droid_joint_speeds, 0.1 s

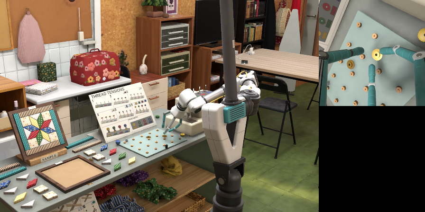R joints 106 62 -118 134 42 -66 -95, 619 -227 817, 55 0 -83, -83 -1 -55, 38, tips 0 -25 200, 21 13 199, -22 13 199. Torso joints 238. Base. Camera -893 1388 1717, 66 -68 -32, -71 -70 1

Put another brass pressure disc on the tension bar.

[0.19, -0.31, 0.16, -0.51, 1.21, -0.14, -0.60, 0.79, 0.000, 0.000, 0.000, 0.000, 0.000, 0.000, 0.000, 0.000, 0.000, 0.000, 0.000, 0.000, 0.00]
